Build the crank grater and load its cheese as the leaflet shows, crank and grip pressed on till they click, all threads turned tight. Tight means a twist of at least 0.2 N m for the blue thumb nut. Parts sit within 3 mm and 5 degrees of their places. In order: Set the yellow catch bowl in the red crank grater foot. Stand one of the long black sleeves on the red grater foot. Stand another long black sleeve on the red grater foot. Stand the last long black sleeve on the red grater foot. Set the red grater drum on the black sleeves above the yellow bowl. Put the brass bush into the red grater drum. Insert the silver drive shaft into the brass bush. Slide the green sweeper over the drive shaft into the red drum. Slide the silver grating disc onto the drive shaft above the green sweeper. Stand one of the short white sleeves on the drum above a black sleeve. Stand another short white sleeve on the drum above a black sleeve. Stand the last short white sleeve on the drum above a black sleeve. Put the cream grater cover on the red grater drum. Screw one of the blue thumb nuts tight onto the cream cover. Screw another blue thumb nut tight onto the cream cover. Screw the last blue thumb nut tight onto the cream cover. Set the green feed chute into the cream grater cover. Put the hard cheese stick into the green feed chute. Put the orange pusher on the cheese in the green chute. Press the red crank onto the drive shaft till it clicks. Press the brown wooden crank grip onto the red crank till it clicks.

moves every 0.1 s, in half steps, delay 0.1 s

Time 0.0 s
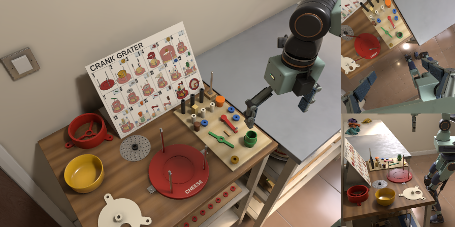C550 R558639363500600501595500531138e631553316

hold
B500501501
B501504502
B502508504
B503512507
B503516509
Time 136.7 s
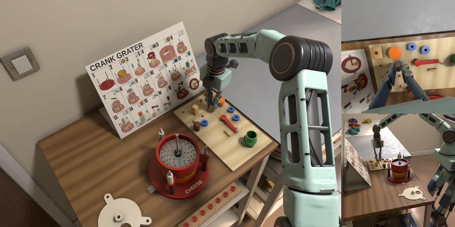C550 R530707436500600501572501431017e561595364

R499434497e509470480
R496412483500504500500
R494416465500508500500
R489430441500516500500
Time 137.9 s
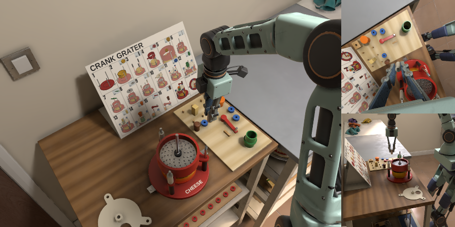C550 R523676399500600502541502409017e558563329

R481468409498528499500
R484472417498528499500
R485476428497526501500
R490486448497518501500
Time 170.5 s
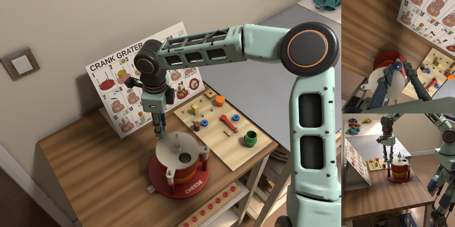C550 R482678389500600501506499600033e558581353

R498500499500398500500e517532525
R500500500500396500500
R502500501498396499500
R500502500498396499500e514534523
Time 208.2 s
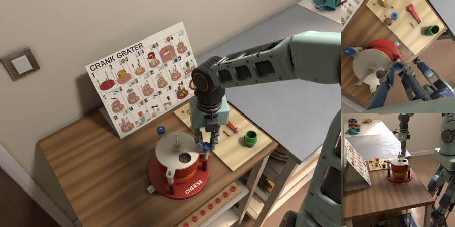C550 R517678371500600500600500507025e563557316

R500502500501594498500e486496492
R500502500501598498500
R498502499500596500500
R498502499503598499500
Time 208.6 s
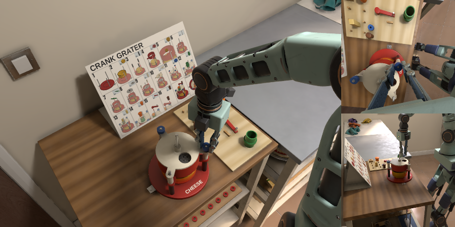C550 R518678371500600500581500441025e560557314

R498502499503598499500
R497502501500598500500
R497502501500596500500
R497502501500598500500e496500500
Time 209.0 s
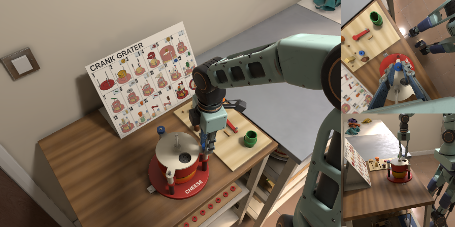C550 R518678371501600500530500405025e557556312

R497502501503596499500
R497502501503592499504
R497502503500556500500
R498502504500520500500
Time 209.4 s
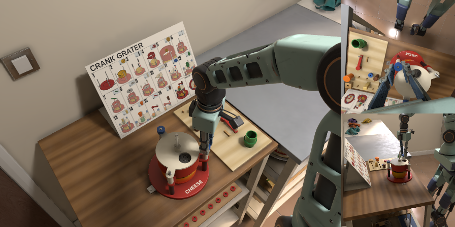C550 R518679371501600500456500410024e555556312

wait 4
R499500502500500500500
hold
hold
hold
R500500500500500500500
hold
hold
hold
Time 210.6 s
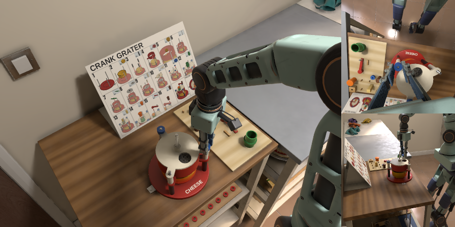C550 R518679371501600500452500412024e555556311

R499502502500454500510
R498502504499408502509
R499502502499394502500
R500500500500392500500
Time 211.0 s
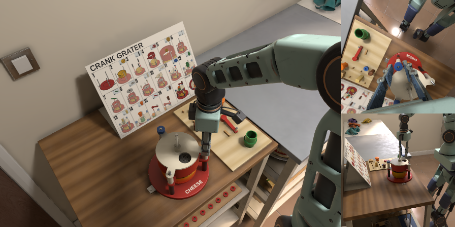C550 R517679371500600500493500400034e555556312

R501500498500392500500e515502506
R500500500497392501500
R502500501497394501500
R500500500500392500500
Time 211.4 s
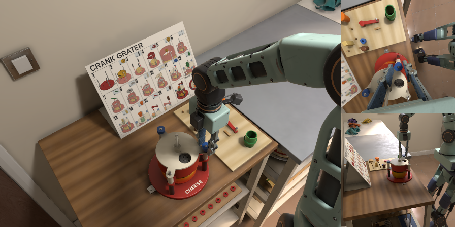C550 R517679371501600500567500426034e558556313

R500500500500394500500e518504508
R500500500499394502500
R500500500497394501500
R498500499498392499500
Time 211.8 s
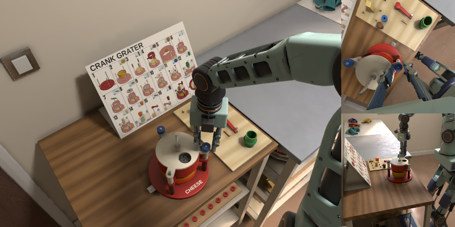C550 R517679371500600500600500497033e561557315

R500502500500392500500e529508519
R502502501499392502500
R503500499497394501500
R498500499498392499500e539516526
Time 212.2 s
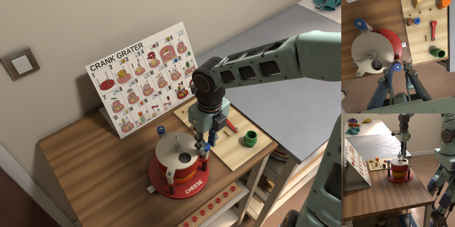C550 R518679371500600500571500570034e567559319

R498500499500394500500
R502500501499394502500
R500500500499392502500e551530538
R500502500498392499500
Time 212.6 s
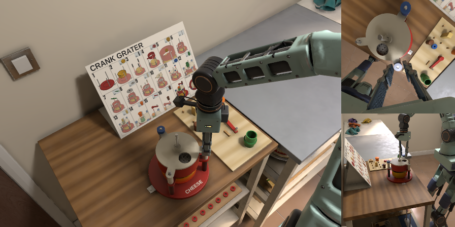C550 R517679371500600500509500600034e576563324

R500502500498392499500
R500500500499392502500
R500500500499394502500e548546540
R500502500500392500500
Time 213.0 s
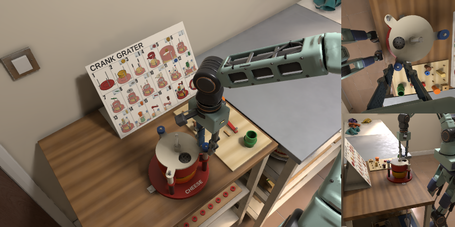C550 R517679371500600500435500576034e586570333

R498502499498394499500
R498500499498408499484
R500500500500484500500
R500500500500564500500e484474478
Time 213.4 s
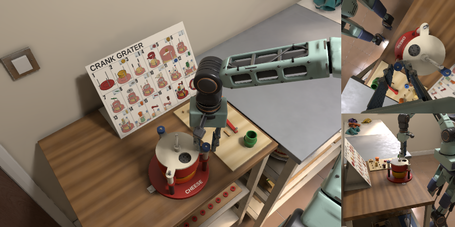C550 R517679371501600500400501507030e594581341

R501500498500600500500
R498500499500608500500
R498500499503610499500
R498500499503606499500e454456460
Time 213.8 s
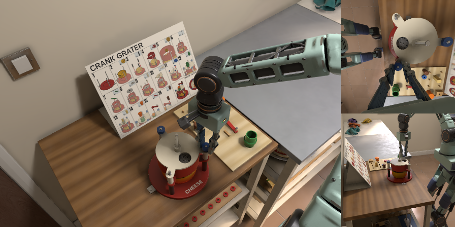C550 R518679371500600500424500565026e589573335

R498498499501610498500
R498498499501608498500
R497498501503608499500
R497498501503608499500e453474469
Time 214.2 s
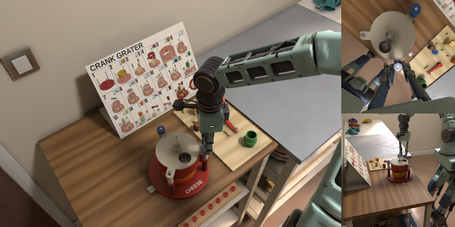C550 R518679371500600500493500600026e578564326

R497498501501606498500
R497498501503606499500
R497498503503606499500
R498498504503606499500
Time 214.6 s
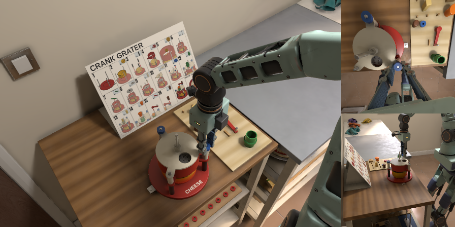C550 R518679370500600500575500566026e569559320

R498498504503606499500e472492484
R498498504502606496500
R498498504502606496500
R498498504502606496500
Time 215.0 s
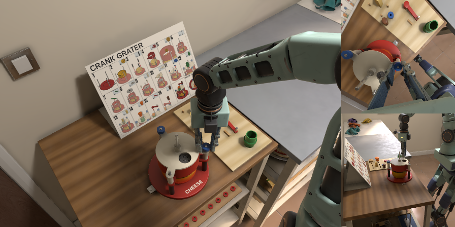C550 R517679370500600499600500492026e562557316

R500498504503606497500
R500498504503606499500e487498490
R500498504501606498500
R501498503501606498500
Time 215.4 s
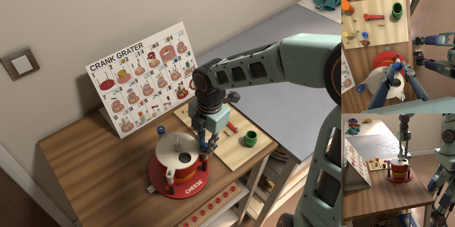C550 R517679370500600500563500423026e558556314

R501498503501608498500
R501498503501608498500
R501498503501604498500
R501498503501600498500
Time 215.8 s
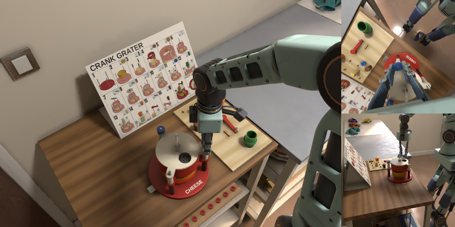C550 R517679371500600500489500401025e555556312

R502498501501564498500
hold
hold
hold
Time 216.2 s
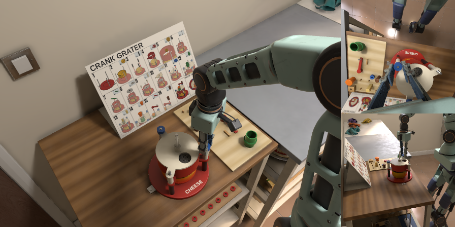C550 R517679371500600500453500412025e554556311

R502498501501456498510e510502507
R502498501499410497507
R502498501498394499500
R498500499499394502500
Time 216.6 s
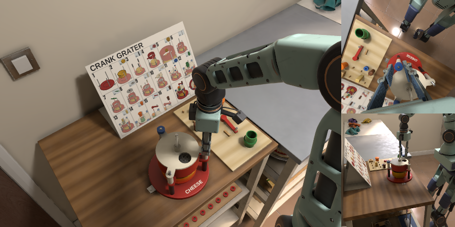C550 R518679371501600501484501401033e556556312

R498500499499394502500
R501502498500392500500
R500502500500394500500e516504509
R500500500498394499500
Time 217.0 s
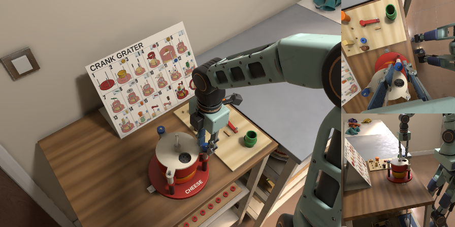C550 R517679371500600501560500420033e557556313

R502500501498394499500
R500500500497394501500
R501500498499394502500e523506512
R500500500500394500500
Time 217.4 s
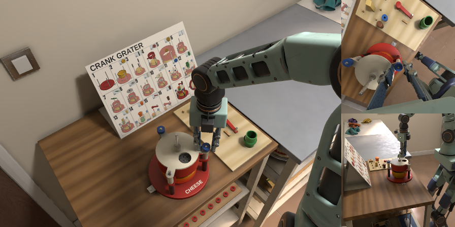C550 R517679371501600500600499497033e561557315

R500500500500392500500
R500500500497392501500e531510520
R501500498497392501500
R500500500500394500500e539516526
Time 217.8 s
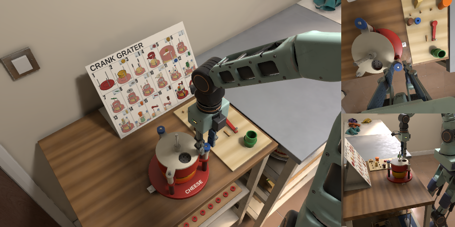C550 R517679371501600500578499563033e567559319

R498502499500392500500
R500502500497394501500
R502500501497392501500
R502500501500392500500e550534535
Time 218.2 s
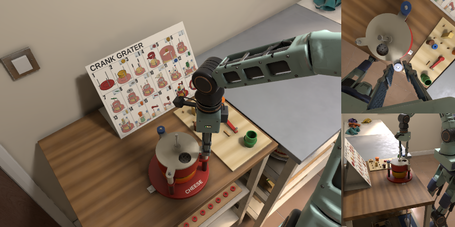C550 R517679371500600500499500600033e575563325

R500500500500392500500
R500500500497394501500
R498500499497394501500
R500502500499394502500
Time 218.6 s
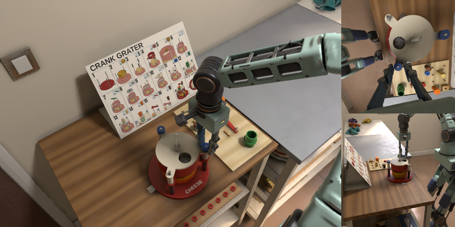C550 R517679371501600500434500575033e586571333

R500502500500392500500
R500500500500410500485e532546536
R498500499500482500500
R500502500500564500500
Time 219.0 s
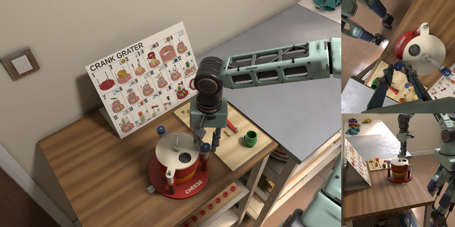C550 R517679371500600501400500509033e595581341

R499500497501600498500
R500498500501608498500
R500498500502606501500
R500498500503608499500e456458461
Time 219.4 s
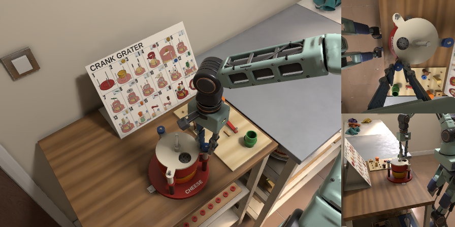C550 R517679371500600500431500572026e588572335

R500498500501606498491
R500498500501608498500
R499498502503608499500
R499498502503608499500
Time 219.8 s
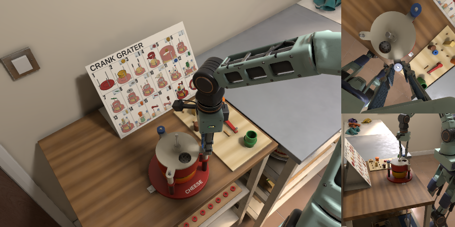C550 R517679371500600500493500600025e578564326

R499498502501606498500e458480471
R499498502501608498500
R499498502503606497500
R499498502503606497500e468488479
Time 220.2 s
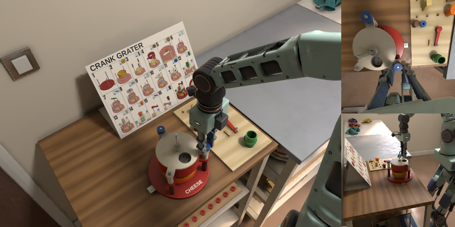C550 R517679371500600500575500566025e568559320

R499498502501606498500
R499498502501606498500
R499498502503606497500
R499498502502608496500
